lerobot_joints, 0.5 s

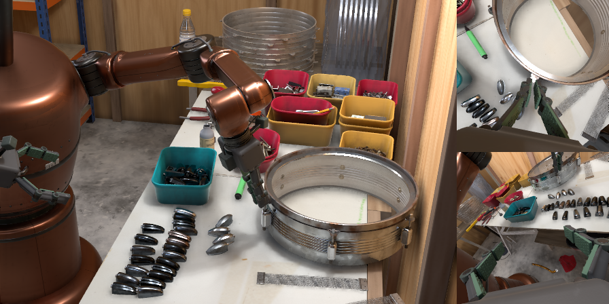R joints 60 57 -16 124 -79 64 -5, 534 -6 148, 8 87 -48, 95 -22 -23, 138. L joints 124 59 -94 52 -90 99 104, 828 359 119, 2 35 -94, 100 -5 0, 8. Torso joints 66. Camera 1869 -443 941, -73 50 -47, 56 83 0
{"right_j1.pos": 60.0, "right_j2.pos": 57.0, "right_j3.pos": -15.8, "right_j4.pos": 124.3, "right_j5.pos": -79.3, "right_j6.pos": 64.2, "right_j7.pos": -4.8, "right_grip.pos": 100, "left_j1.pos": 123.9, "left_j2.pos": 59.3, "left_j3.pos": -93.7, "left_j4.pos": 52.1, "left_j5.pos": -90.1, "left_j6.pos": 98.9, "left_j7.pos": 103.6, "left_grip.pos": 6, "t1.pos": 65.8}

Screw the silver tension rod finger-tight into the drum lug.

{"right_j1.pos": 60.6, "right_j2.pos": 57.1, "right_j3.pos": -15.7, "right_j4.pos": 124.4, "right_j5.pos": -79.2, "right_j6.pos": 64.3, "right_j7.pos": -4.3, "right_grip.pos": 100, "left_j1.pos": 124.1, "left_j2.pos": 73.0, "left_j3.pos": -91.9, "left_j4.pos": 72.5, "left_j5.pos": -90.0, "left_j6.pos": 85.8, "left_j7.pos": 69.1, "left_grip.pos": 0, "t1.pos": 63.2}
